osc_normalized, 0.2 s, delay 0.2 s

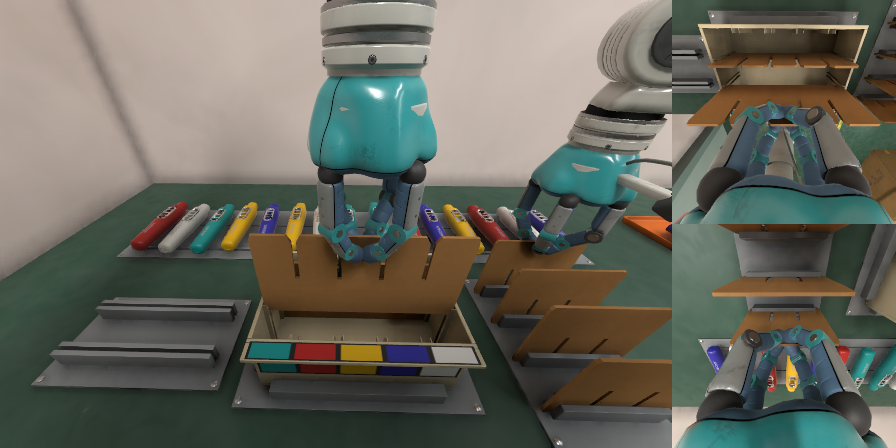R 413 -270 98, 0 0 -100, 72 69 0, 1, tips 0 -7 122, 7 0 122, 0 8 122, -8 0 122. L 329 -23 163, -2 -1 -100, 69 -72 0, 1, tips 0 7 123, 7 0 123, 0 -8 123, -8 0 123. Base. Head 0 34. Camera 165 0 295, 83 0 -56, 0 -100 0

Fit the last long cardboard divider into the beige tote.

[0.000, 0.000, 0.000, 0.000, 0.000, 0.000, 1.00, 0.000, 0.000, 0.000, 0.000, 0.000, 0.000, 0.000, 0.000, 0.000, 0.000, 0.000, 0.000, 0.000, 0.001, -0.176, 0.000, 0.000, 0.000, 1.00, 0.000, 0.000, 0.000, 0.000, 0.006, 0.000, 0.000, 0.000, 0.000, 0.000, 0.006, 0.000, 0.000, 0.000, 0.000, 0.000, 0.000]
